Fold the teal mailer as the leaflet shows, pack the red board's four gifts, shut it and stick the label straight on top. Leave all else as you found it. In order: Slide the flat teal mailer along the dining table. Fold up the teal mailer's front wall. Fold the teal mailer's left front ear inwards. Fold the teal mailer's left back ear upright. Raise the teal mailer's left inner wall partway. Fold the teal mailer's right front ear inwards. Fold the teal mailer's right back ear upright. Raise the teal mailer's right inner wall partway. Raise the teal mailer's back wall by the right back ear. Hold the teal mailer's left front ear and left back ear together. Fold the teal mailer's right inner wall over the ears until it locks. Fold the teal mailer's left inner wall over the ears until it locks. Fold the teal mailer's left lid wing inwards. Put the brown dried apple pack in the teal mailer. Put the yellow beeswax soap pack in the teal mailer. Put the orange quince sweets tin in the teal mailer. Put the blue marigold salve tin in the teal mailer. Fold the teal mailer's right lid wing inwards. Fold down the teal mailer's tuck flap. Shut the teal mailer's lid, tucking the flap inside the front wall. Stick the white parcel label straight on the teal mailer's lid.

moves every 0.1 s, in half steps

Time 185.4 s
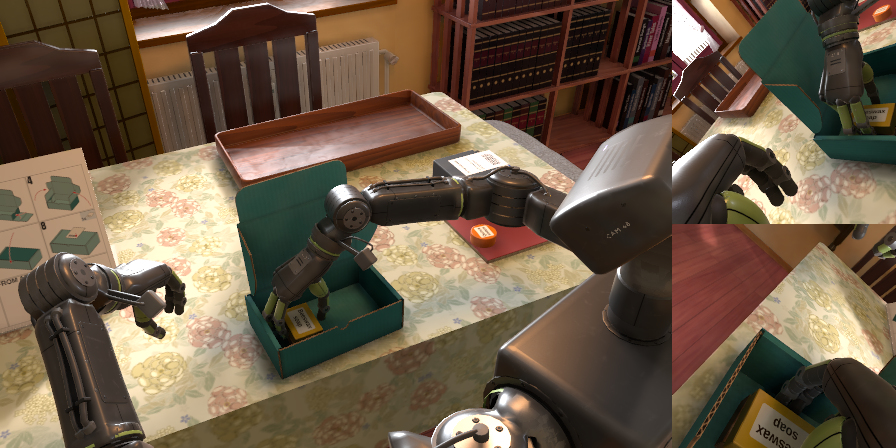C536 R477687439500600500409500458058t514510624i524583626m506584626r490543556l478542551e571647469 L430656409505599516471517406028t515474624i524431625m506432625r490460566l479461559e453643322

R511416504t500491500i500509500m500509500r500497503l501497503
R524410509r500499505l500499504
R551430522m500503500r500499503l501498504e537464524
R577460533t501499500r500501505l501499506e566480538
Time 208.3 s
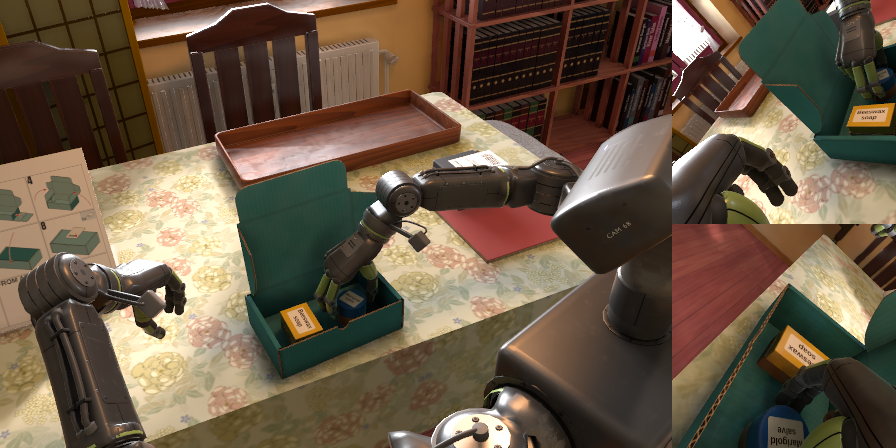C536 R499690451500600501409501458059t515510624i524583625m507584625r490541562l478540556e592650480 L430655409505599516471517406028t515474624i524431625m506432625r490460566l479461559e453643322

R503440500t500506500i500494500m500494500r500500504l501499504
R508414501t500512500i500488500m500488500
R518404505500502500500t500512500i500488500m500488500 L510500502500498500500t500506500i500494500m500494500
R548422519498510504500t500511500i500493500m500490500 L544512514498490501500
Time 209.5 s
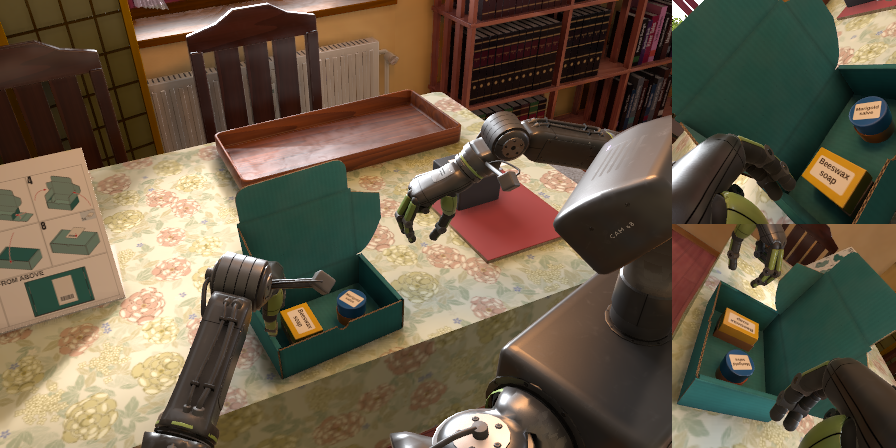C536 R532664467485599500401485492025t515527624i524568625m506567625r490540566l479539560e636641481 L467669423498599512501512401040t515480624i524426625m506426625r490460566l479461559e453647326

R509494532499536508500 L560512565488464511500
R504496529501536507500 L560510565486464512500
R500494527502536509500 L558514563486466512500
R500494527502536509500 L550532554491472511500
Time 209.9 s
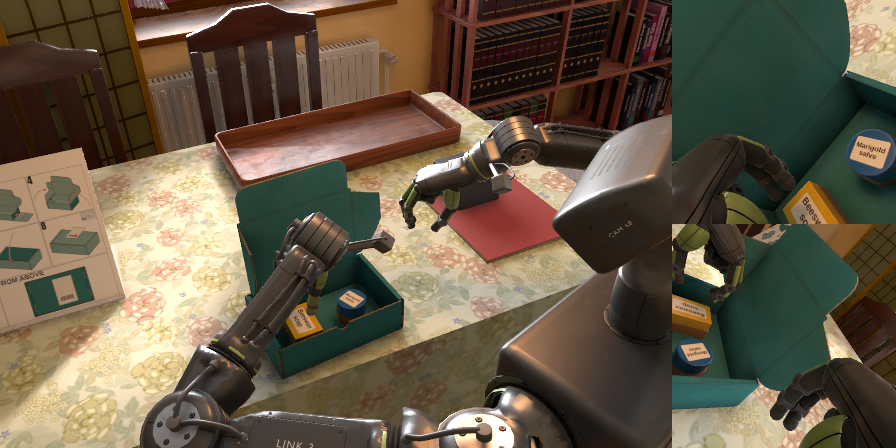C536 R534663476479598506405478522027t515526624i524569625m506568625r490540566l479539560e640641480 L481673439487599498529502404040t515480624i524426625m506426625r490460566l479461559e454646355

R500494524502532509500 L540556542494478508500e526512578
R498494513502520506500 L521582521495488504500e517530538
L507594505e506546500
R497498497 L499582496502500499500e502544487
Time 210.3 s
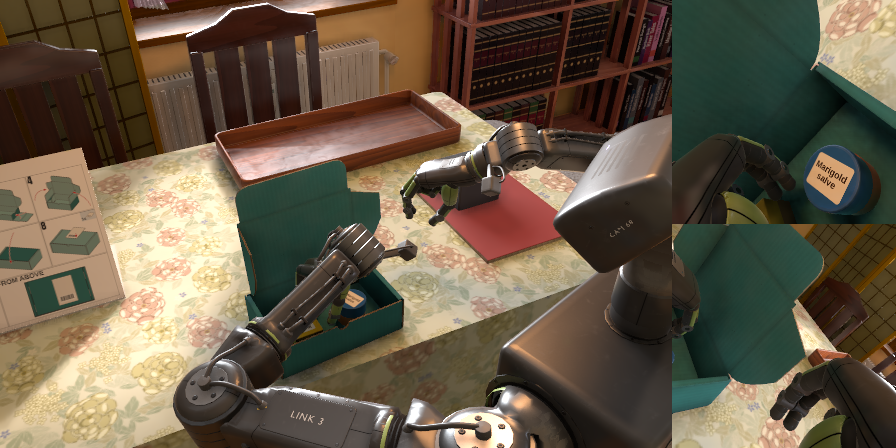C536 R534663480476597510411474536028t515526624i524569625m506568625r490540566l479539560e639642480 L487689445484598493539500408040t515480624i524426625m506426625r490460566l479461559e458652365

L499558496
L500530497
hold
Li501499501
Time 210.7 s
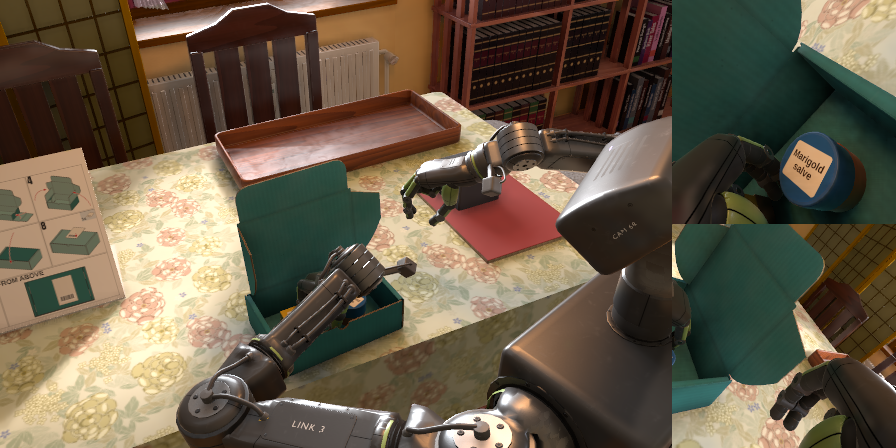C536 R534663479476596511411474536028t515526624i524569625m506568625r490540566l479539560e639642480 L487695445484599495539502408039t514480624i523427624m506426625r490460566l479461559e459655363

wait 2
Lt502500500i502498501
R497500500
Li502497501
Li502497502
R497500500 Li502496502
hold
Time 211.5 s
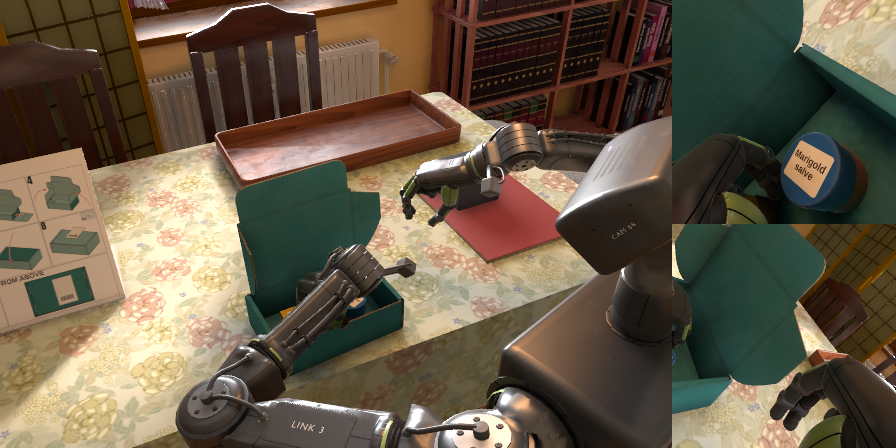C536 R533663479476596511411474536028t515526624i524569625m506568625r490540566l479539560e639642481 L486695445483599496539503408039t515481624i524428625m506426625r490460566l479461559e458655363

hold
R472506535499500498500 L502526496i502495501
R443514563 L502528499t502499501i502494501
R421518537 L502530499
